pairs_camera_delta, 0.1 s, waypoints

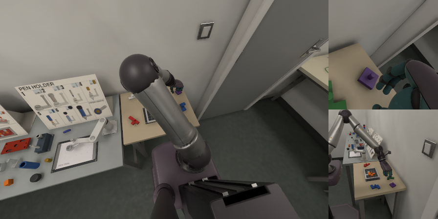R 83 -141 833, 0 53 85, 81 -50 31, 24, tips 15 27 124, 24 67 125, 6 67 126, -10 40 66, -21 39 59. Camera 714, 0 -52 -85

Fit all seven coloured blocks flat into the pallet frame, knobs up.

position x=+38 y=-29 z=+47 rotation rx=+0.5 ry=-5.2 rz=-8.7 grip=-1 thumb thumb_x=+0 thumb_y=+0 thumb_z=+0 index index_x=+0 index_y=+0 index_z=+0 middle middle_x=+0 middle_y=+0 middle_z=+0 ring ring_x=+0 ring_y=+0 ring_z=-1 little little_x=+0 little_y=+0 little_z=+0
